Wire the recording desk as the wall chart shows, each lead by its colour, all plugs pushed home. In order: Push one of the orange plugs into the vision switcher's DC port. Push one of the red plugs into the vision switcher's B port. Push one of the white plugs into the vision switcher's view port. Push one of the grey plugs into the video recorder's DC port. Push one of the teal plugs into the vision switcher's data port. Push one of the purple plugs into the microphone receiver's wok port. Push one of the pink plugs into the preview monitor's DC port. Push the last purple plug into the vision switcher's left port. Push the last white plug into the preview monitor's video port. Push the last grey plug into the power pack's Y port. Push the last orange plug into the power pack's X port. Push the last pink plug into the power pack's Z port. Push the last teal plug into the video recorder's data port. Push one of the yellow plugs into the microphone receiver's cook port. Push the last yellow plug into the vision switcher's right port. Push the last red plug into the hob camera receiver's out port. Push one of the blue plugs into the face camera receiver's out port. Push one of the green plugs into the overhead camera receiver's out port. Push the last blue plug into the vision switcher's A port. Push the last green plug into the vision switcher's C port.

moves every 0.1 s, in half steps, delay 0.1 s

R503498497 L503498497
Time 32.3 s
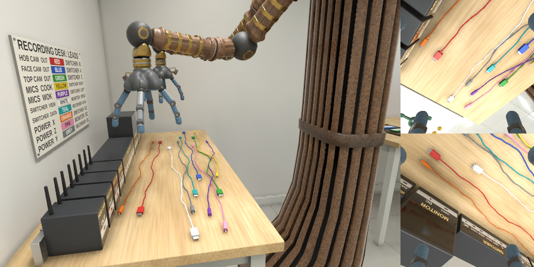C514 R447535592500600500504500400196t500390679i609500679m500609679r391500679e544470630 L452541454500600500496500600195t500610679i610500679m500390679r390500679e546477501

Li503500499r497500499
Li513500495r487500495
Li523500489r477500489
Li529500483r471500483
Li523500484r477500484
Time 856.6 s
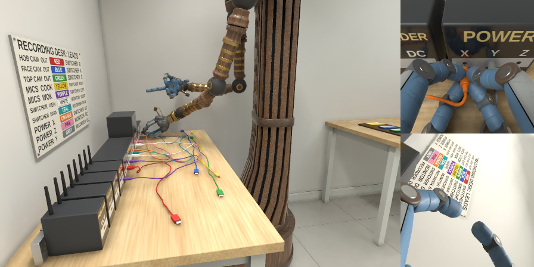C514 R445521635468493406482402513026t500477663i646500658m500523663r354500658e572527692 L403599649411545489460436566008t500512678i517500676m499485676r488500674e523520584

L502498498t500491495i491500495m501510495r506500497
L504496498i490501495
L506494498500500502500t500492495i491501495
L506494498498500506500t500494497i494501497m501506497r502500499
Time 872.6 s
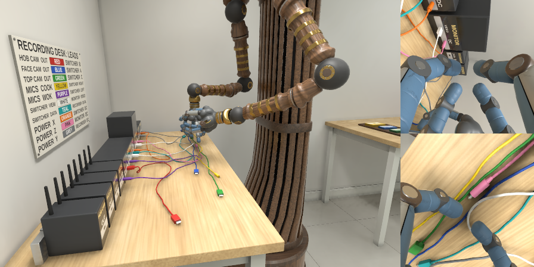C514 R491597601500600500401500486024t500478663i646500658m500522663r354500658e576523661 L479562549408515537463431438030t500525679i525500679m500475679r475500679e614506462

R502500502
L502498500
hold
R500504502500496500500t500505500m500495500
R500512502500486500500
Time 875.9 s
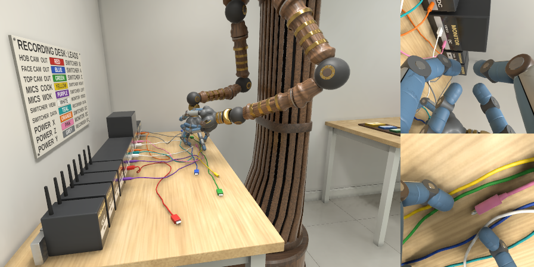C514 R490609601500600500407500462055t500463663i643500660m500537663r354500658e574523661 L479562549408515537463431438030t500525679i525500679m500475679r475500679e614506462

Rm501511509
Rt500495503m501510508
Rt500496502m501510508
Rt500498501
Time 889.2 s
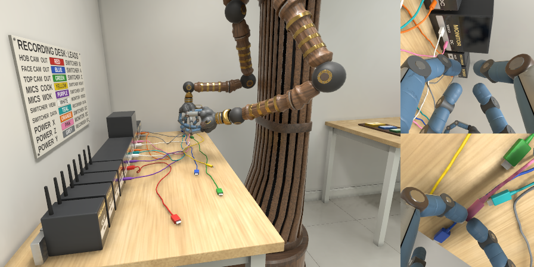C514 R477596666493600498404493474007t500487662i615500677m500513662r384500677e584518672 L478565554407516533465431436030t500525679i525500679m500475679r475500679e616509469

R495470439486474526500 L494510538500506502500
R491470436486474526500 L489494519504508499500
R491470436484476524500 L493490505504506499500
R493472438484476524500e526476526
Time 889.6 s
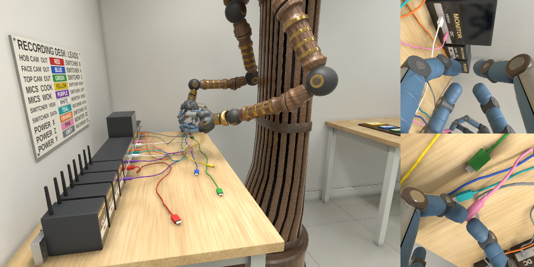C514 R474589652476596486413473458007t500487662i615500677m500513662r384500677e593513677 L476566562408515536464430438030t500525679i525500679m500475679r475500679e612512473

R493474440482474524500
R493474440480474523500m501491493
R491474440478474523500
R491476440478474523500 L500500500
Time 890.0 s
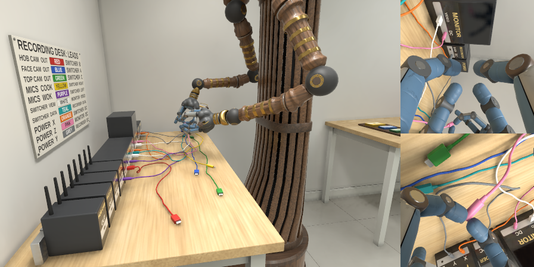C514 R472583638465588469429453448007t500487662i615500677m500513662r384500677e597509682 L476566562408515537463431438030t500525679i525500679m500475679r475500679e611512473

R489478440477476521500
R489480440475476519500
R489482440475474519500
R489484440475474517500
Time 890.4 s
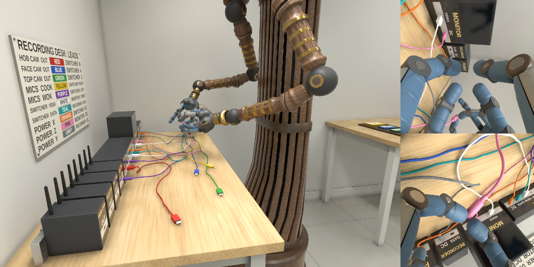C514 R469578624461576448447435445007t500487662i615500677m500513661r384500677e597506687 L476566562408515537463431438030t500525679i525500679m500475679r475500679e611512473

R489484438473476516500
R489484438474476514500
R487486439472476514500
R487488437472476512500
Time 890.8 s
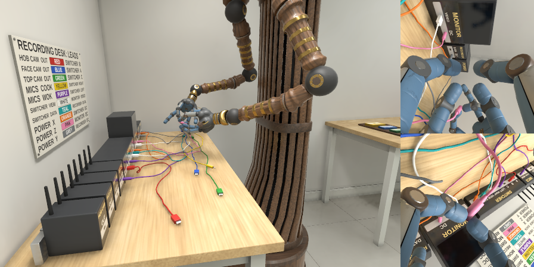C514 R466574609465558426467419452007t500487662i615500677m500513661r384500677e587508690 L476566562408515537463431438030t500525679i525500679m500475679r475500679e611512473

R487488437472476510500
R489490438473474508500
R487492437471476508500e441534461
R487492435471476506500
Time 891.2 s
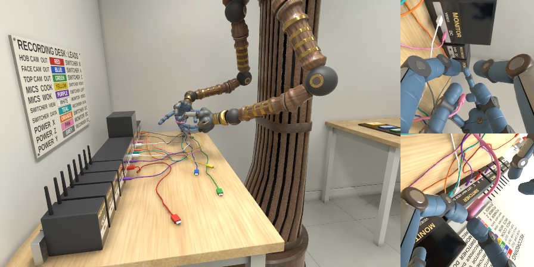C514 R464571594477538410481408466007t500487662i615500677m500513661r384500677e576515683 L476566562408515537463431438030t500525679i525500679m500475679r475500679e611512473

R487492435471476504500
R485494435471476502500
R487496435471476502500
R487498435472478500500
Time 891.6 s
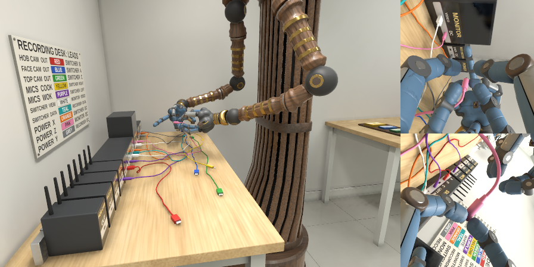C514 R461569580494516402487402484007t500487662i616500677m500513661r384500677e562523667 L476566562408516537463431438030t500525679i525500679m500475679r475500679e611512473

R490498444478482499500e438522414
R493498454482484497500e449516420
R493500463484486498500e453514404
R495500465486488498500e457510380
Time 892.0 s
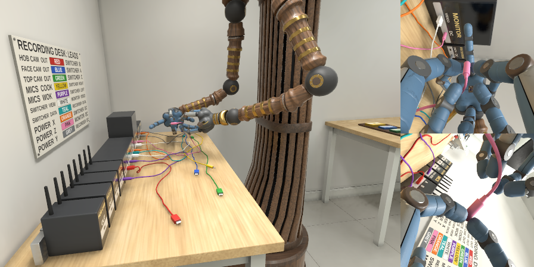C514 R459569571506502400487401497007t500487662i616500677m500513661r384500677e552526653 L476566562408516537463431438030t500525679i525500679m500475679r475500679e611512473

R498500469490490499500e460500373
R498500475492492497500e459494391
R498500486496494497500e471494437
R498498498
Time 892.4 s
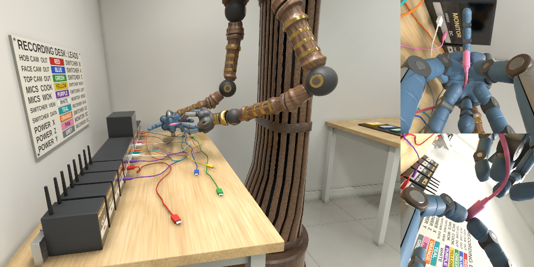C514 R458569564512492401485401506007t500487662i616500677m501513661r384500677e542527626 L476566561408515537463431438030t500525679i525500679m500475679r475500679e611512473

hold
hold
Rm499491494
hold
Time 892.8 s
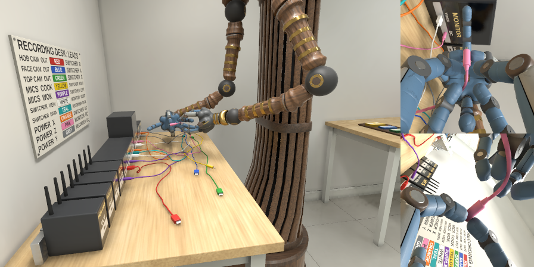C514 R459569564513493401485401505007t500487662i616500677m501513661r384500677e542527626 L476566562408515537463431438030t500525679i525500679m500475679r475500679e611512473

hold
hold
hold
hold
hold
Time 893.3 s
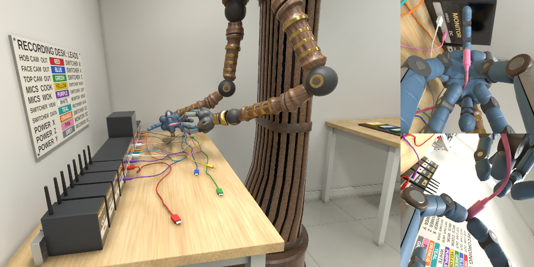C514 R458569564513493401485401505007t500487662i616500677m500513662r384500677e542527626 L476566561408515537463431438030t500525679i525500679m500475679r475500679e611512473

hold
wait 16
Rt500506497m498491493
hold
hold
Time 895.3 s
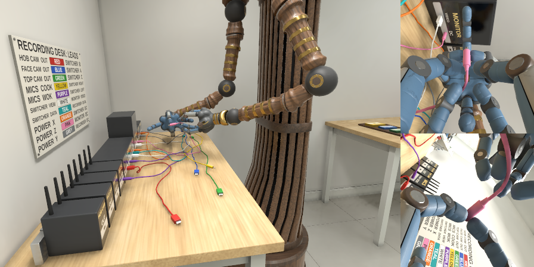C514 R458569564513493401485401505006t500487663i616500677m500513662r384500677e542527626 L476566561408515537463431438030t500525679i525500679m500475679r475500679e611512473

hold
hold
L486500502
L471502502
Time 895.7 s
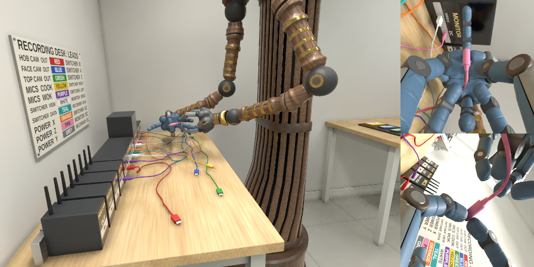C514 R459569564513493401485401505006t500487663i616500677m500512661r384500677e542527626 L475566561408515537463431438030t500525679i525500679m500475679r475500679e611513473

L467504507500502500500
L466504509
Rt500506495 L470504512
L474502512
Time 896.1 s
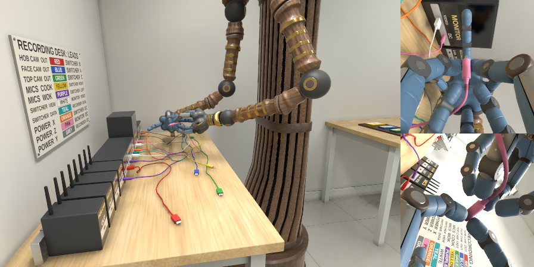C514 R458569564513493401485401505006t500487663i616500677m500512661r384500677e542527626 L468567563409515538463431438030t500525679i525500679m500475679r475500679e607515475

L487502508
hold
L502500500
hold
Lt500498500i497500500m500503500r503500500
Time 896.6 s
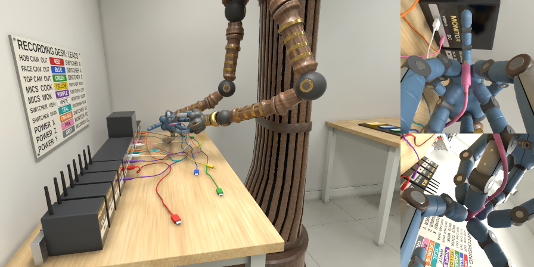C514 R458569564513493401485401505006t500487663i616500677m500512661r384500677e542527626 L465568564409515538463431438030t500525679i525500679m500475679r475500679e605517478

L500500502t500495500i495500500m500506500r505500500
Li495500500
Lt500495500i494500500m500506500r505500500
Rt500507494m498492495 Lt500495500i494500500m500506500r505500500
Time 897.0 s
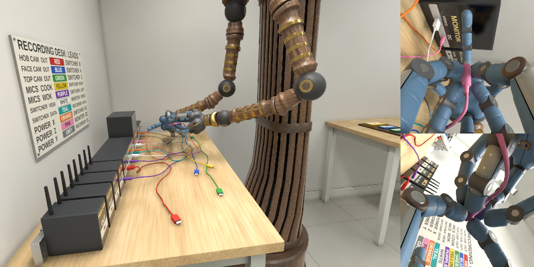C514 R458569564513493401485401505006t500487663i616500677m500512661r384500677e542527626 L465568564409515538463431438021t500521679i521500679m500480679r479500679e604517478

Lt500495500i494500499m500506499r505500500
Lt500495500i494500499m500507499r506500500
Lt500495500i499500499m501502499r506500500
Lt500499500i498500499m501503499r502500499
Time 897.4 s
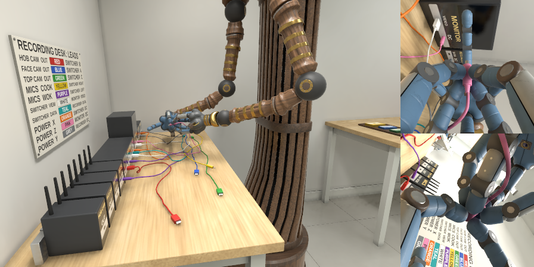C514 R458569564513493401485401505006t500487663i616500677m500513663r384500677e542527626 L465568564409515538463431438012t500516679i516500680m499485680r484500680e604517478

Lt500494497i491500496m501510495r508500496
Lt500491495i485500493m500516492r513500492
Rt500506495m499491493
Lm500514493
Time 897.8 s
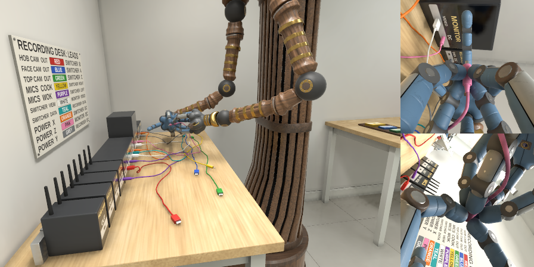C514 R458569565513493401485401505006t500487662i616500677m499513663r384500677e542527626 L465568564409515538463431438009t500515679i515500679m500486680r486500679e604517478

Rt500504497m499493495 Lr511500494
Rt500501499m500497498
Rt500499500m500501500
Rt500498500
Rt500498500m500503500
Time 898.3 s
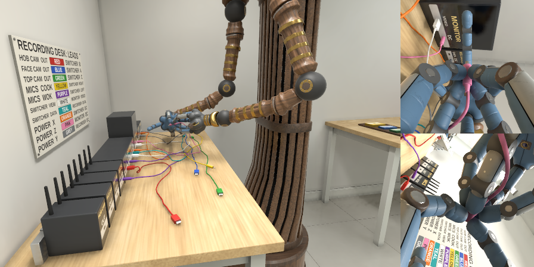C514 R458569565513493401485401505007t500487662i616500677m499513663r384500677e542527626 L465568564409515538463431438009t500515679i515500680m500486680r486501679e605517478

Rt500497500m500503500
Rt500494500i506500497m500506500r495500497
Rt500491500i517500491m500507500r483500491
Rt500491501i520500488r480500488
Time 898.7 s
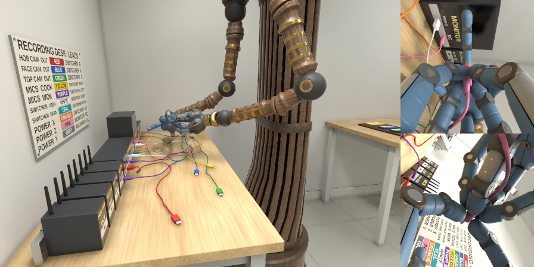C514 R458569564513493401485401505014t500483662i617500677m499517662r383500677e542527626 L465568564409515538463431438009t500515679i515500680m499486680r486501679e604517478

Ri519500487r484500490
Rt500499501i514500489r487500490
Rt500502500i510500492r490500492
R501498504i506500495r492500494
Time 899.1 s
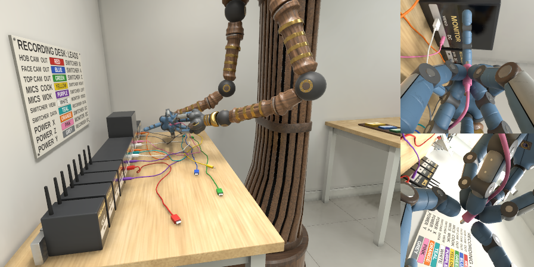C514 R458569564513493401485401505028t500475663i639500663m499522662r362500664e542527626 L465568564409515538463431438009t500515679i515500680m499486680r486501679e604517478

R499500518
R499498534i502500499m501501500
R497488548r499500499 L508500503492500503500
R497476550500502502500 L513500506483498508500
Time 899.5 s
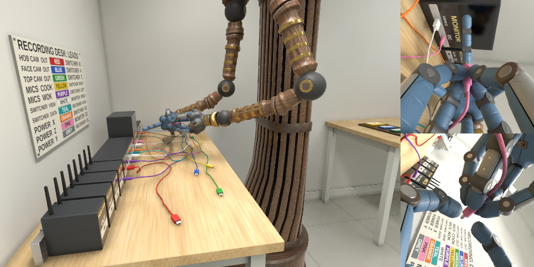C514 R458569570513493401485401505026t500477663i646500657m500522662r356500659e541527626 L465568564409515538463430439009t500515679i515500680m499486680r486501679e605517479

R498458530500504502500 L517498509481498507500t500491495r512499494
R501440504500504500500 L517498509481498507500t500490494i485500491m501515491r514499492
R505432493498506500500e545502596 L517498507479498507500t500488493i483500490m501517490r516499491e523500526
R505420482 L519502509475498508500e528500532
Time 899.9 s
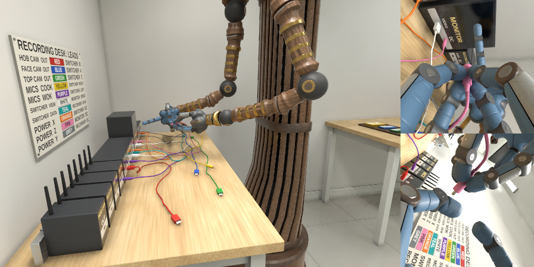C514 R457559574511495401486401504026t500477663i646500658m500523662r355500659e549527642 L468568566407516534468420449009t500515679i515500679m500486680r486500679e610517483

R503408468496508499500 L521502509471496508500e531500537
R503400454498508500500 L519502509469494507500m500517490e532500543
R503400450498506500500 L517504509467492505500e531500551
R503400450496506499500 L507506509467488503500e520504554
